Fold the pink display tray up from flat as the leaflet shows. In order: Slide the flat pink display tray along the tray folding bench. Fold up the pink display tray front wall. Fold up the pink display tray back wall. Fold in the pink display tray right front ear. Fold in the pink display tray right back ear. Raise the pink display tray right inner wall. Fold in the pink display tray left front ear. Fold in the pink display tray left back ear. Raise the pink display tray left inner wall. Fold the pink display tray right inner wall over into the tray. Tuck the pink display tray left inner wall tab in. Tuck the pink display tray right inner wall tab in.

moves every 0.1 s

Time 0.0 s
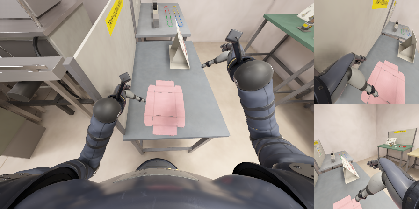C557 R557566352467563570573470561096t515488623i521606624m504606625r487607622l472604602e601605276 L472601331553573544569494428096t515512623i521394624m504394625r487393622l472396602e426627257

hold
B500500498
B499500493
B498500486
B497500479
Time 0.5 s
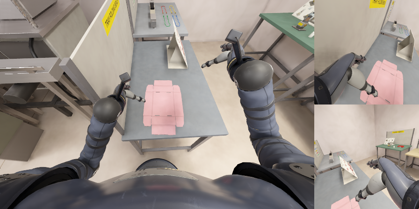C557 R557566352468564570573470561096t515488623i521606624m504606625r487607622l472604602e601605276 L472601331553573544569494428096t515512623i521394624m504394625r487393622l472396602e426627257

B496500473
R501500499 B495500466
R501500499 L501500500 B494500460
B494500455
B493500449
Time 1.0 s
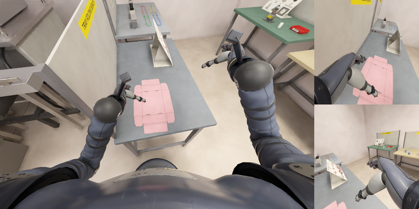C557 R558566352467563570573470561096t515488623i521606624m504606625r487607622l472604602e601605276 L472601331553573544569494428096t515512623i521394624m504394625r487393622l472396602e426627257

B492500444
R501499499 B491501439
B491501434
L501499499 B490501431
B489501428
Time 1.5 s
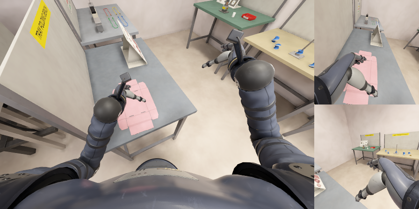C557 R558566351467564570573470561096t515488623i521606624m504606625r487607622l472604602e600604279 L473601331553573544569494428096t515512623i521394624m504394625r487393622l472396602e425627256

B489501425
R500500499 B489501422
B489501420
B488501418
L500500500 B488501418
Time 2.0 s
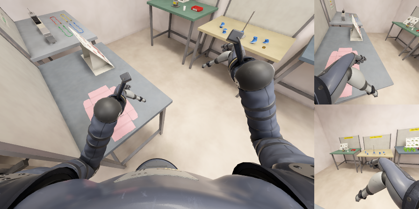C557 R558566351467564570573470561096t515488623i521606624m504606625r487607622l472604602e600604279 L473601331553573544569494428096t515512623i521394624m504394625r487393622l472396602e425627256

B488501418
B488501418
B488501418
B489501420
B489501422
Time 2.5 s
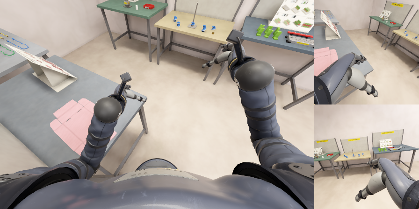C557 R558566351467563570573470561096t515488623i521606624m504606625r487607622l472604602e601605276 L473601331553573544569494428096t515512623i521394624m504394625r487393622l472396602e426627258

B489501425
B490501427
B490501431
B491501435
B491501439
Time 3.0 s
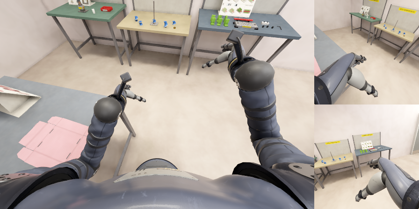C557 R558566351467563570573470561096t515488623i521606624m504606625r487607622l472604602e600605279 L473601331553573544569494428096t515512623i521394624m504394625r487393622l472396602e425627256

L499500500 B492501444
R499500500 B493501450
B494501455
B494501460
L499500500 B495501466
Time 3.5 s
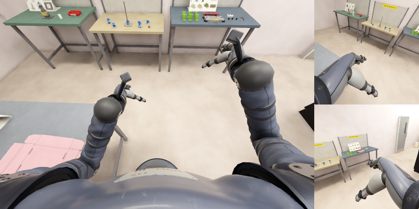C557 R558567352467563570573470561096t515488623i521606624m504606625r487607622l472604602e601605276 L473601331553573544569494428096t515512623i521394624m504394625r487393622l472396602e426627257

R499499500 B496501473
B497501480
R499500501 B498501486
R498500501 L498500500 B500501492
hold
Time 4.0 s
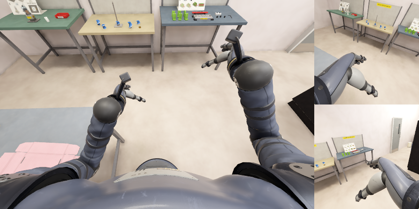C557 R557566352467563570573470561096t515488623i521606624m504606625r487607622l472604602e601605276 L472601331553573544569494428096t515512623i521394624m504394625r487393622l472396602e426627257

hold
hold
hold
B500500500
B503500501
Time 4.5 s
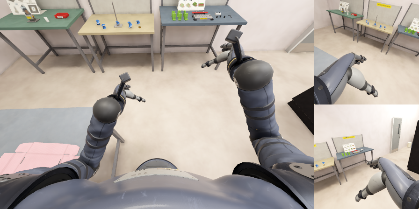C557 R557566352467563570573470561096t515488623i521606624m504606625r487607622l472604602e601605276 L472601331553573544569494428096t515512623i521394624m504394625r487393622l472396602e426627257

B507500502
B512500502
B518500503
B523500503
B528500503
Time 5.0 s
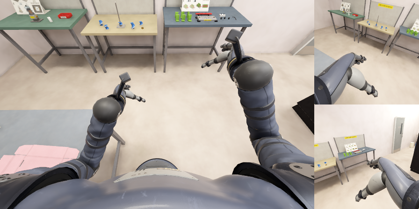C557 R557566352467563570573470561096t515488623i521606624m504606625r487607622l472604602e601605275 L472601331553573544569494428096t515512623i521394624m504394625r487393622l472396602e426627256

B532500505
B537500507
B541500508
B545500509
B549500511
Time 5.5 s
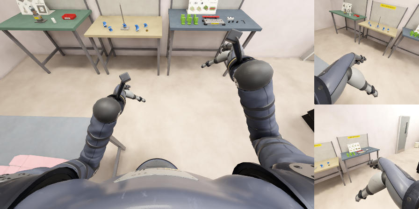C557 R557566352467563570573470561096t515488623i521606624m504606625r487607622l472604602e601605273 L472601331553573544569494428096t515512623i521394624m504394625r487393622l472396602e426627255

B554500513
B557500515
B560500516
B562500517
B565501519
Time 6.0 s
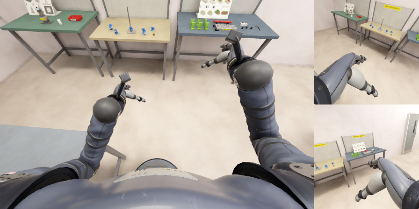C557 R557566352467563570573470561096t515488623i521606624m504606625r487607622l472604602e601605276 L472601331553573544569494428096t515512623i521394624m504394625r487393622l472396602e426627257

B567501520
B569501518
B571501519
B572501520
B572501520
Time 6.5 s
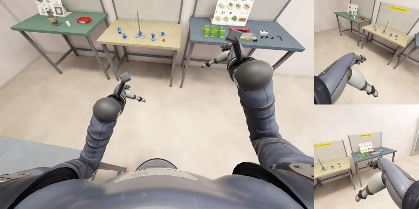C557 R557566352467564570573470561096t515488623i521606624m504606625r487607622l472604602e601605271 L472601331553573544569494428096t515512623i521394624m504394625r487393622l472396602e426627254

R499500500 B572501520
B573501520
L499500500 B573501520
B572501520
B570501519
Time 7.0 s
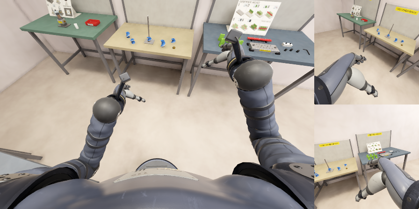C557 R557567352467564570573470561096t515488623i521606624m504606625r487607622l472604602e601605271 L472601331553573544569494428096t515512623i521394624m504394625r487393622l472396602e426627253

B569501519
R500499498 B567501519
B565501518
L500500499 B563501517
B560501516
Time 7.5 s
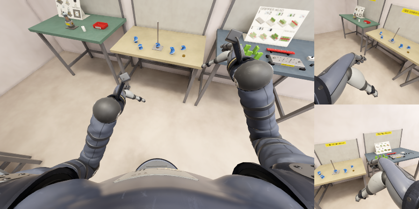C557 R557566352467564570573470561096t515488623i521606624m504606625r487607622l472604602e601605276 L472601331553573544569494428096t515512623i521394624m504394625r487393622l472396602e426627257

B557501515
B553501514
L500499499 B549501513
B546501512
B542501510
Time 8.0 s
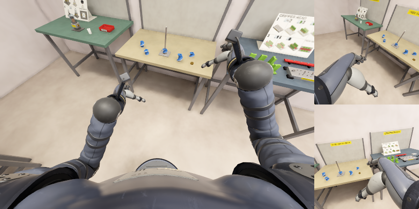C557 R557566352467564570573470561096t515488623i521606624m504606625r487607622l472604602e601605273 L472601331553573544569494428096t515512623i521394624m504394625r487393622l472396602e426627255

B537501509
B532500507
B528500506
B523500507
B518500506
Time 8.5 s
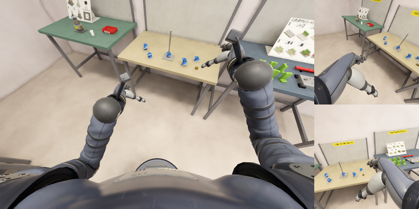C557 R557566352467564570573470561096t515488623i521606624m504606625r487607622l472604602e601605275 L472601330553573544569494428096t515512623i521394624m504394625r487393622l472396602e426627256

B513500504
B507500503
hold
B501500504
B502500508
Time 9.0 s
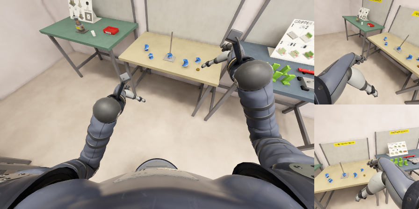C557 R557566352467563570573470561096t515488623i521606624m504606625r487607622l472604602e601605276 L472601331553573544569494428096t515512623i521394624m504394625r487393622l472396602e426627258

B504500512
B505500517
B506500522
R499500500 B508500526
B510501530
